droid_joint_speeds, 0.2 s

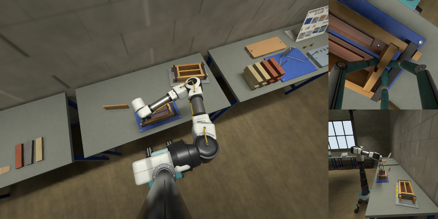R joints 76 21 -107 119 65 -79 10, 414 45 76, 5 0 -100, -6 100 0, 17, tips 0 -17 201, 8 10 201, -10 10 201. Torso joints 518. Base. Camera 29 -21 1155, 35 -10 -93, -28 -96 0

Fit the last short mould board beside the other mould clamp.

[0.00, 0.00, 0.00, 0.00, 0.00, 0.00, 0.00, 0.83, 0.000, 0.010, -0.008, -0.004, -0.002, -0.006, 0.003, -0.002, -0.006, 0.000, 0.000, 0.000, 0.00]
